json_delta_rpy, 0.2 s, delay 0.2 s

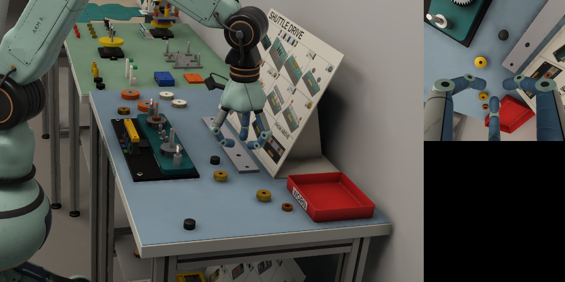R 421 -233 83, 7 2 -100, 100 5 7, 32, tips 0 -24 133, 21 12 133, -21 12 133. Base. Camera -41 -1401 639, 29 87 -40, 95 -29 8

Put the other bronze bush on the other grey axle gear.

{"arm": {"position": {"x": 19.7, "y": -43.4, "z": -1.9}, "rotation": {"roll": 0.3, "pitch": -0.7, "yaw": -1.0}}}
